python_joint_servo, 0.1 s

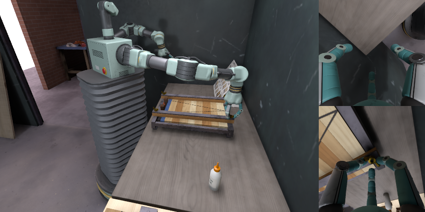R joints 75 87 -88 67 -113 93 -114, 333 -707 130, 0 0 -100, -41 -91 0, 26, tips 0 -21 146, 19 10 147, -18 10 147. L joints 107 19 -109 97 -110 80 -108, 547 33 240, 23 -8 -97, -93 -31 -20, 100, tips 0 58 147, 51 -29 146, -50 -29 147. Torso joints 431. Base. Camera -518 -1083 663, 58 66 -48, 74 -67 -3
right.servo_j([1.317, 1.524, -1.540, 1.166, -1.979, 1.629, -1.998])
right.gripper.move(0.026)
right.move_thumb(0.000, -0.021, 0.146)
right.move_index(0.019, 0.010, 0.147)
right.move_middle(-0.018, 0.010, 0.147)
left.servo_j([1.872, 0.324, -1.895, 1.685, -1.923, 1.401, -1.888])
left.gripper.move(0.100)
left.move_thumb(0.000, 0.058, 0.147)
left.move_index(0.051, -0.029, 0.146)
left.move_middle(-0.050, -0.029, 0.147)
torso.move(0.431)
base.move(0.000, 0.000, 0.000)

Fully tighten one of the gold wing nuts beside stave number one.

right.servo_j([1.300, 1.529, -1.521, 1.186, -1.985, 1.628, -1.632])
right.gripper.move(0.025)
right.move_thumb(0.000, -0.020, 0.146)
right.move_index(0.018, 0.010, 0.147)
right.move_middle(-0.017, 0.010, 0.147)
left.servo_j([1.872, 0.323, -1.895, 1.683, -1.923, 1.401, -1.889])
left.move_thumb(0.000, 0.058, 0.146)
left.move_middle(-0.051, -0.029, 0.146)
